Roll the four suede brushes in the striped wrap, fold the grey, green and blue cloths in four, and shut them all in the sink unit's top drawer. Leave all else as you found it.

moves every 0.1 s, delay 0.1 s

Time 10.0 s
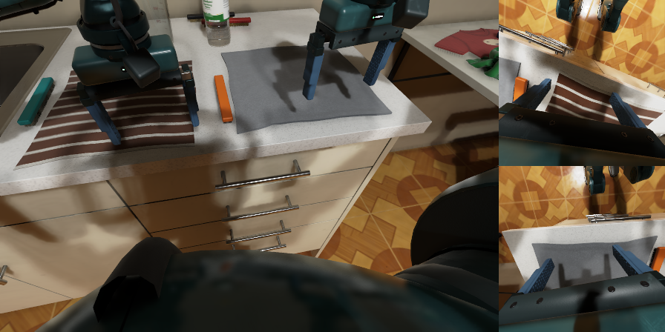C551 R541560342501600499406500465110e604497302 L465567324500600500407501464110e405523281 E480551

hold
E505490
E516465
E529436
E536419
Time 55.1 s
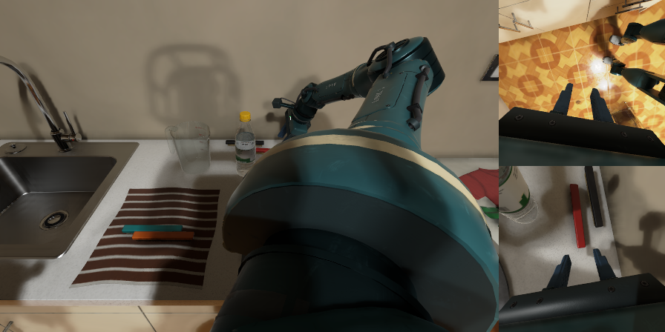C538 R525617434466589531502468595043e561533353 L407597247500600500591500460034e398540173 E435538

R492503506
hold
hold
R500500500
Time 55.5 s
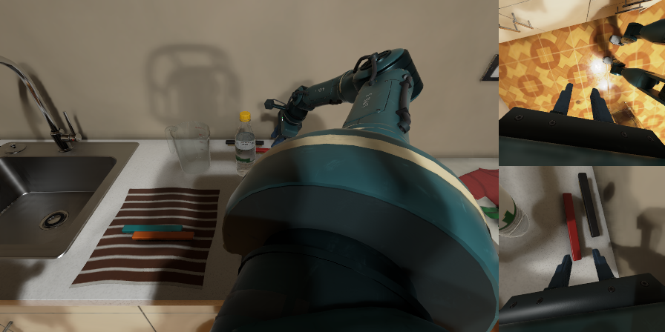C538 R523617436465588532503467595040e560535354 L407597247500600500591500460034e398540173 E435538

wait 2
R498503500499501500500
R497506500497501500500
R495508500495502500500
R494508500494502500500
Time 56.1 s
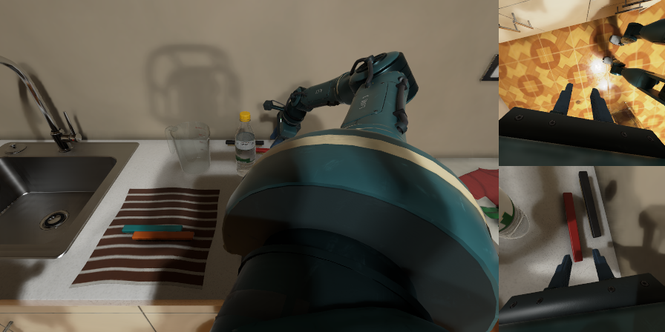C538 R522620436466590528505472596040e558537355 L407597247500600500591500460034e398540173 E435538

R494509499493502500500
R494509499493502500500
R495508500495502500500
R496506500496501500500
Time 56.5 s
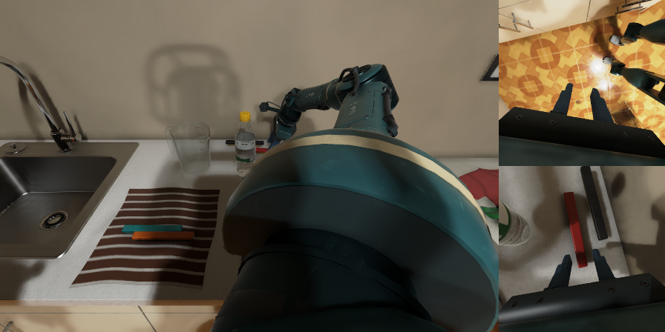C538 R520624436467592521508481598040e554543357 L407597247500600500591500460034e398540173 E435538

hold
hold
hold
R500502500
R500505501
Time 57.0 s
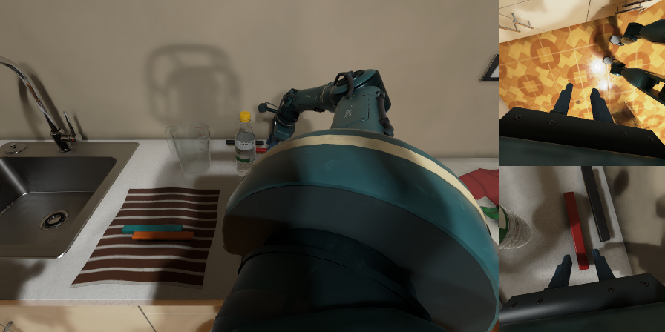C538 R519624436467592519508483598040e552544358 L407597247500600500591500460034e398540173 E435538

R500506501
R500506501
R500506501
R500505500
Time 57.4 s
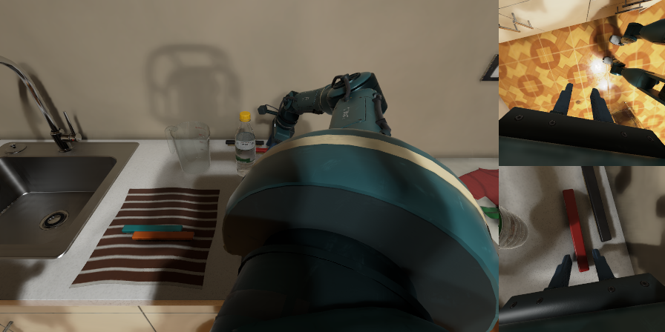C538 R519627436467592519508483598040e551546358 L407597247500600500591500460034e398540173 E435538

R500502500
hold
R500500500
hold
R500500500500501500495
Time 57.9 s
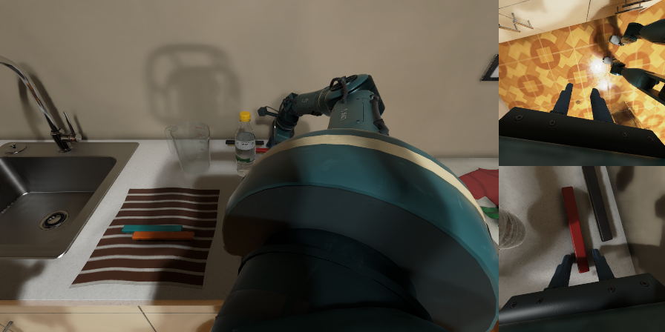C538 R519628436467592519508483598040e551546358 L407597247500600500591500460034e398540173 E435538

hold
R500500500500500500495
R500500500500500500495
R500500500500500500495
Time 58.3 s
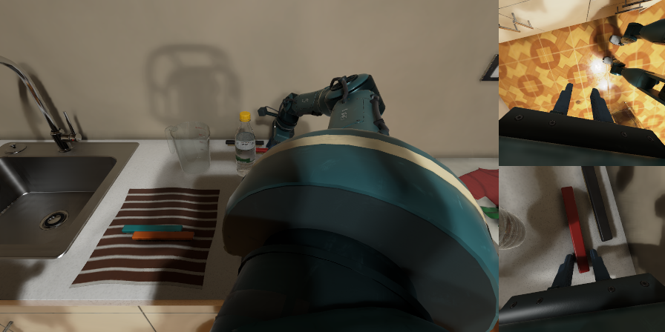C538 R519628436467592519509483598027e551546358 L407597247500600500591500460034e398540173 E435538

R500500500500500500495
R500500500500500500495
R500500500500500500495
R500500500500500500495
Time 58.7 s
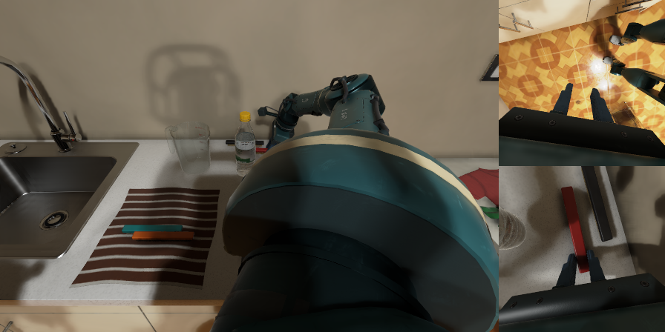C538 R519628436467592519508483598020e551546358 L407597247500600500591500460034e398540173 E435538

hold
R500500500500500500495
hold
R500500500500500500504
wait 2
R501497500
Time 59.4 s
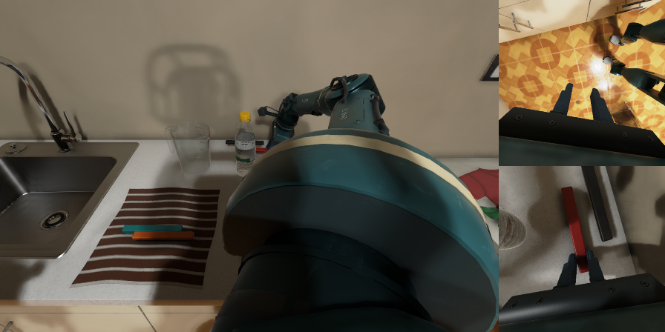C538 R519627436467592519508483598020e551546358 L407597247500600500591500460034e398540173 E435538

R502493500
R504489500
R505487499
R505486499
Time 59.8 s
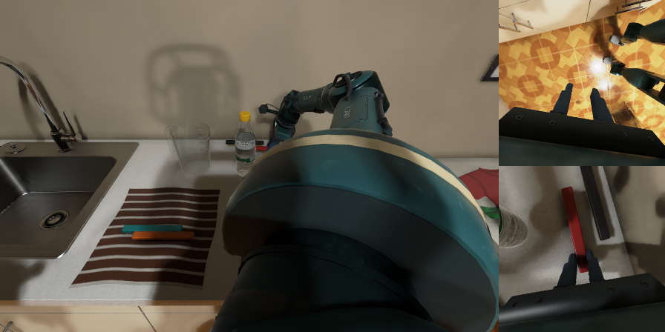C538 R521623436467592519509483598019e553543358 L407597247500600500591500460034e398540173 E435538

R508486499
R516486496499499500500
R527485494
R538485491499498499500
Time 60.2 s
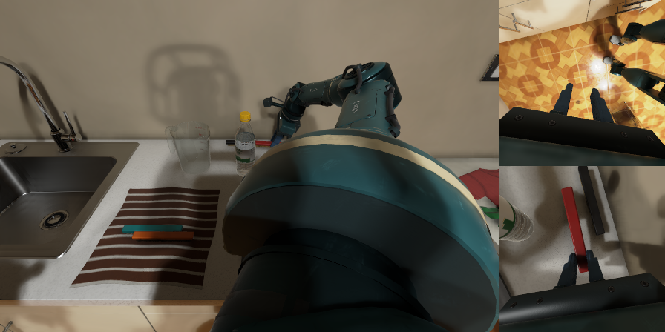C538 R528617435467593518508483598019e557538355 L407597247500600500591500460034e398540173 E435538

R545486487498498499500
R544487483497498499500
R538488480498498498500
R526491474498498498500
